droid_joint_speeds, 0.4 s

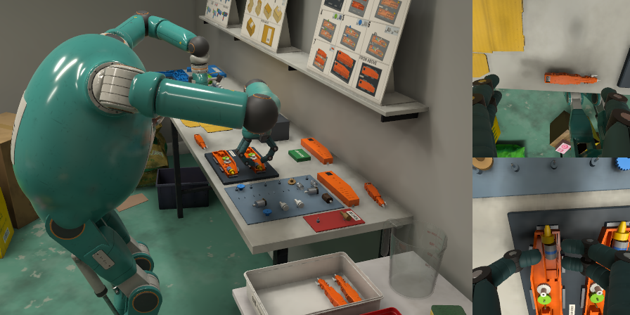R joints 90 46 -72 104 78 -87 -103, 457 -81 31, 1 -1 -100, -100 0 -1, 22, tips 0 -20 130, 12 19 131, -12 19 131. L joints 88 90 -70 133 -88 80 -26, 368 273 106, -1 0 -100, 0 -100 0, 126, tips 0 75 145, 12 -74 147, -12 -74 147. Torso joints 430. Base. Camera -22 -1415 661, 27 88 -39, 95 -30 -2

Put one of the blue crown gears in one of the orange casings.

[-0.17, 0.58, 0.15, 0.44, 0.08, 0.03, 0.22, 0.83, 0.000, 0.000, 0.000, 0.000, 0.000, 0.000, 0.000, 0.000, 0.000, 0.00, 0.00, 0.00, 0.00, 0.00, 0.00, 0.00, 0.00, 0.000, 0.000, 0.000, 0.000, 0.000, 0.000, 0.000, 0.000, 0.000, 0.000, 0.000, 0.000, 0.000]
